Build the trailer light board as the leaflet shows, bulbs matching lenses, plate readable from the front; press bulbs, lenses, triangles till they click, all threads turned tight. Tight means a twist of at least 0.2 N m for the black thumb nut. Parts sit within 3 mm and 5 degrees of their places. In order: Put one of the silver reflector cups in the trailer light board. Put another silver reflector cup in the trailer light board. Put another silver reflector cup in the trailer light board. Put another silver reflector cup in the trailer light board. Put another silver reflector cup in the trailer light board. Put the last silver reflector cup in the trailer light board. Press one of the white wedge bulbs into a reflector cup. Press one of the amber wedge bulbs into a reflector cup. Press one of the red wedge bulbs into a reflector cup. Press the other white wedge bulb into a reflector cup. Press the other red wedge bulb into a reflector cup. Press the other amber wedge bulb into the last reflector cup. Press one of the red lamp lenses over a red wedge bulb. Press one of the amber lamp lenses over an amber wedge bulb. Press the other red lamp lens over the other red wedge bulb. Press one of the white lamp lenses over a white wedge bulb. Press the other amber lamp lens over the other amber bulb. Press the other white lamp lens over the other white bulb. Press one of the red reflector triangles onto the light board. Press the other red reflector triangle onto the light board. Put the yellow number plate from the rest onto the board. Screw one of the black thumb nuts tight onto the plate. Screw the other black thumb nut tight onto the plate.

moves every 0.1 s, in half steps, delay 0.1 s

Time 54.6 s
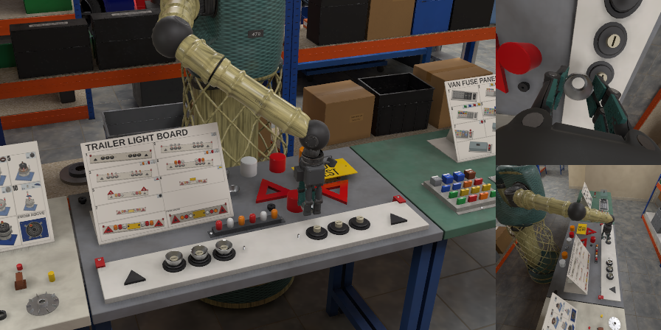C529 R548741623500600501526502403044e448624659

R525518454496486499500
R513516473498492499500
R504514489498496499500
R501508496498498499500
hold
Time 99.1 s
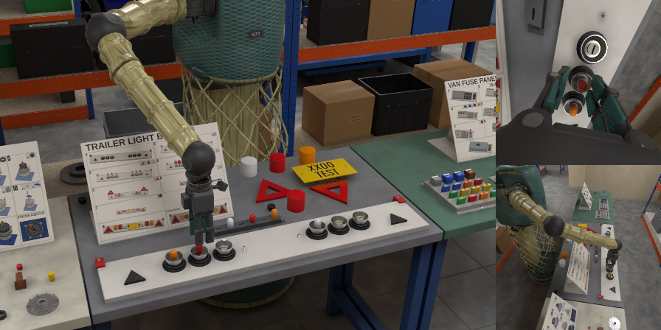C529 R470739588500600499535499406041e400624666

R548492596
R551508604
R550520597e503494499
R541528581e503504499
R531528564503500499500e508506497
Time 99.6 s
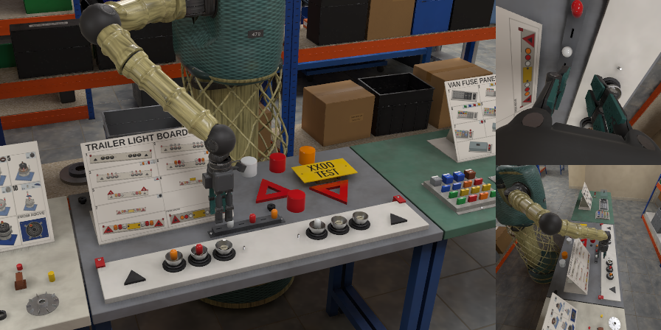C529 R483740614500600499535499406041e396618668

R526524549e508506497
R522516532e510504496
R513510520e508502497
R506504511e503502499
Re500502500
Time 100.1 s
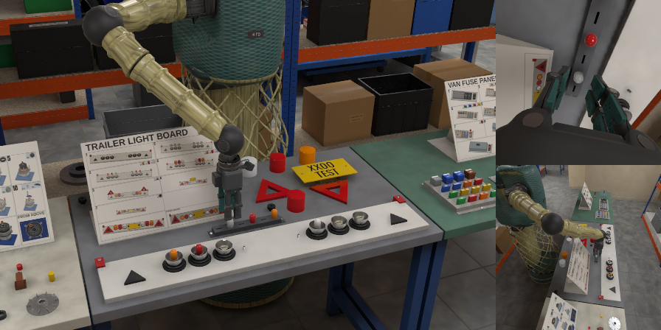C529 R488744624500600500535500406041e398619667

R500500500
hold
R502502501
R502510501
R501522498
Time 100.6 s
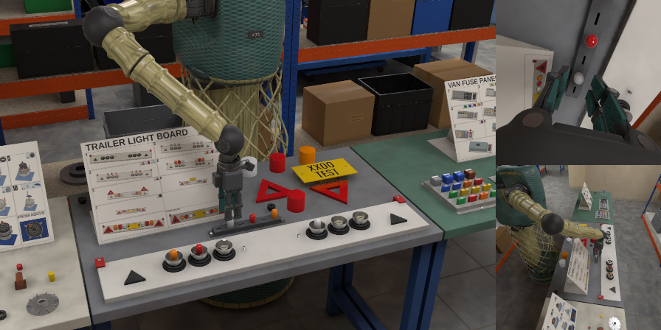C529 R488745624500600500535500406041e398620667

R501530498
R500530500e506522496
R500522500
R500514500
R501508503
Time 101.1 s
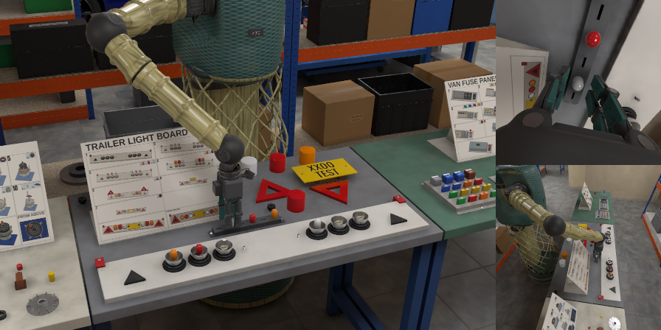C529 R488752623500600500535500406041e400624666

hold
hold
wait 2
R500498500500500500467
hold
hold
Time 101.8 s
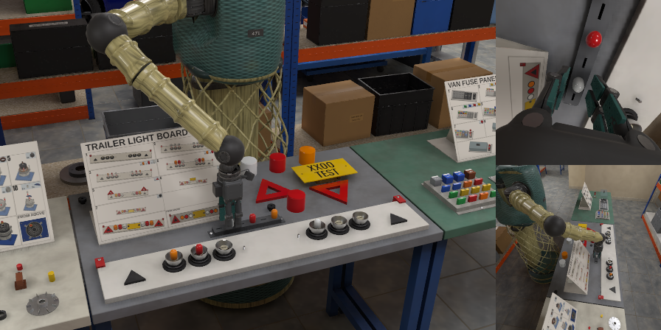C529 R488753623500600500535500406037e401624666

hold
hold
hold
R502496501
R502482501
R501466498
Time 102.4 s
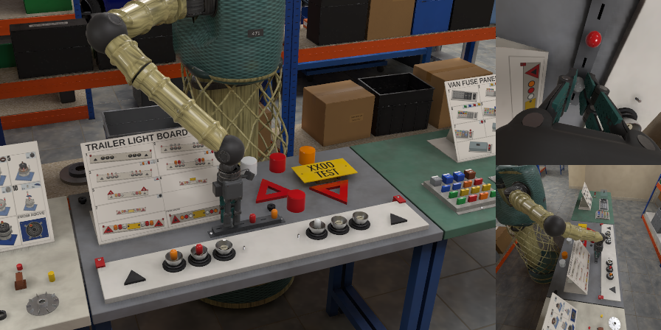C529 R488752623500600500535500406016e401624666

R498450482
R496444462e494478504
R495448431e504488500
R492456406e517498494
R492474400e528508490
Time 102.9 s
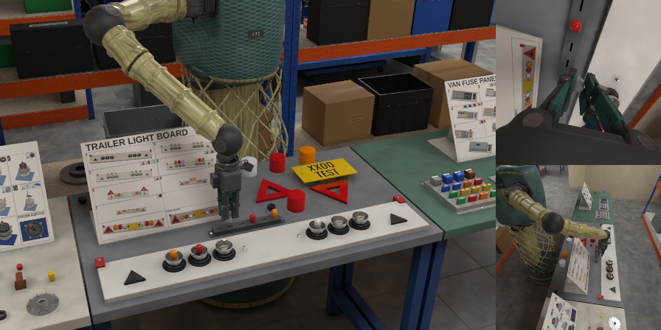C529 R487739612500600500535500406016e399619667

R491492408e534522485
R492506424
R492514443
R497514464
R500510478
